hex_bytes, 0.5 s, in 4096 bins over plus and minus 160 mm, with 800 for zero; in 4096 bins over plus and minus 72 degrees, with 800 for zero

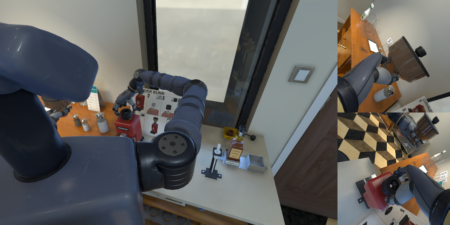R -231 528 709, 0 100 0, -96 1 -27, 66, tips 15 6 124, 23 87 125, 6 87 126, -10 40 66, -21 40 59. L -496 459 655, 47 4 88, 88 -4 -47, 18, tips 18 -38 124, 24 -80 129, 3 -63 127, -13 -113 120, -31 -111 98. Base. Camera 763, 0 59 80, 100 0 0

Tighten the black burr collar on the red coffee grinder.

80680D8038007FE26C50E800800800800800800800800800800800800800800800800800800800800800F78800800800800800800800800800800800800800800800800800800
